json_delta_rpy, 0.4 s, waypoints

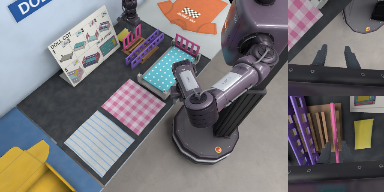R 604 -317 127, -1 0 -100, 82 -57 -1, 23. L 305 178 137, 0 0 -100, -99 -15 0, 40. Base. Camera 446 789 1203, 4 -51 -86, -100 -8 0

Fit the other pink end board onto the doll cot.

{"right": {"position": {"x": 0.8, "y": -0.3, "z": -28.9}, "rotation": {"roll": -0.1, "pitch": -0.3, "yaw": 0.0}}, "left": {"position": {"x": -0.7, "y": 0.1, "z": 0.2}, "rotation": {"roll": 0.1, "pitch": 0.0, "yaw": 0.0}}}
